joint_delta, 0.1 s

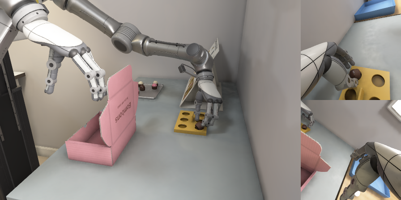R joints 16 27 -10 145 20 -116 34, 491 -277 268, 0 0 -100, 100 0 0, 104, tips 9 -10 133, 25 112 135, 7 113 135, -11 113 131. L joints 50 15 -28 48 69 -62 -34, 751 82 44, -18 -18 -97, -62 79 -3, 37, tips 14 -24 134, 26 -77 136, 7 -78 135, -11 -43 72. Torso joints 833. Base. Camera 773 -688 431, -25 89 -38, 97 26 -2

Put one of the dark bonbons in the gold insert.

L501493500480503509485499t500500500i500500500m500500500r500500500 B500500500
